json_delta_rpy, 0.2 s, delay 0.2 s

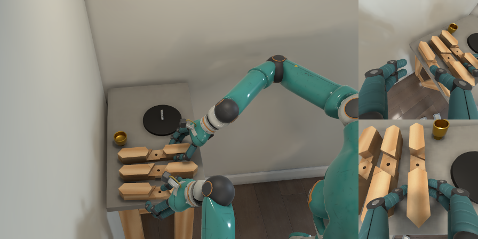R 600 -125 27, 61 23 -76, 36 -93 0, 37, tips 0 -28 145, 12 26 146, -12 26 146. L 587 108 134, 66 -17 -73, -25 -97 1, 47, tips 0 33 146, 12 -31 147, -12 -31 147. Base. Camera 417 574 1047, 15 -62 -77, -97 -24 0

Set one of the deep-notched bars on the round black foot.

{"right": {"grip": 0.14, "thumb": {"thumb_x": 0.0, "thumb_y": 19.4, "thumb_z": -10.3}, "index": {"index_x": 0.0, "index_y": -16.1, "index_z": -6.2}, "middle": {"middle_x": 0.0, "middle_y": -15.1, "middle_z": -6.2}}}
